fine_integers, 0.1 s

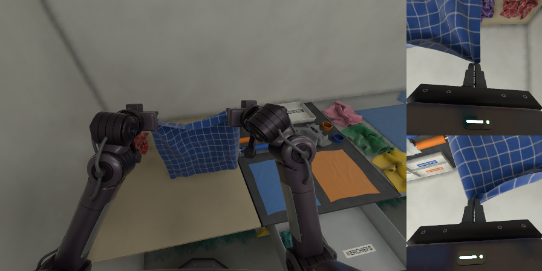R 556 -112 1193, 81 12 -58, -9 99 8, 2. L 541 178 1194, 81 0 -58, -1 100 0, 2. Base. Head 0 49. Camera 137 -3 1565, 66 0 -75, 0 -100 0
55595,-11244,119325,-573,21902,1379,212,54093,17808,119415,-72,21893,30,175,0,0,0,9,8487

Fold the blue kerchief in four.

55126,-10966,119625,-597,21857,1332,311,53615,18083,119589,-97,21857,-14,286,0,0,0,6,8487
